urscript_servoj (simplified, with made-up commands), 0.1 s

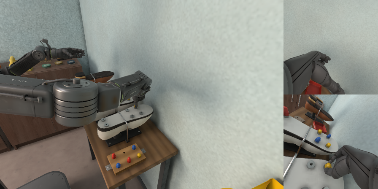R joints 84 46 -98 71 114 -47 -43, 613 -226 134, -1 -2 -100, 54 84 -2, 4, tips 13 27 104, 13 51 105, 6 37 59, -8 34 53, -18 33 48. L joints -4 38 4 134 38 -37 96, 497 202 301, 51 -85 -9, -86 -52 2, 81, tips 13 10 103, 18 -89 104, 3 -89 105, -11 -90 102, -24 -88 86. Torso joints 752. Base. Camera 238 -736 592, 53 66 -53, 79 -61 3
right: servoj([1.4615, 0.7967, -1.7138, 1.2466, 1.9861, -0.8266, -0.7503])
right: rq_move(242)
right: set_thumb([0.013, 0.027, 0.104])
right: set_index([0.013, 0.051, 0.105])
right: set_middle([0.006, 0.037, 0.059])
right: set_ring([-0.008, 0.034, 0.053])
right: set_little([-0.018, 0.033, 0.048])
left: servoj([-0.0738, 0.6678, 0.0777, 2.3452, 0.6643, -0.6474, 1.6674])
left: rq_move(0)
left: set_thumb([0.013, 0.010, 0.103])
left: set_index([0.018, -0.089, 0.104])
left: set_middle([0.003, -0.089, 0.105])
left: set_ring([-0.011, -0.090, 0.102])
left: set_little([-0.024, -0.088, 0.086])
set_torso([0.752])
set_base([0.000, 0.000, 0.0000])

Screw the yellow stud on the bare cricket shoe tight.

right: servoj([1.6314, 0.8395, -1.9791, 1.4996, 1.4763, -0.5853, 0.2523])
right: rq_move(255)
right: set_thumb([0.014, 0.043, 0.098])
right: set_index([0.016, 0.035, 0.099])
right: set_middle([0.006, 0.037, 0.057])
right: set_ring([-0.008, 0.034, 0.051])
right: set_little([-0.017, 0.033, 0.046])
left: servoj([-0.0708, 0.6674, 0.0766, 2.3441, 0.6638, -0.6499, 1.6680])
set_base([0.000, 0.000, -0.0001])
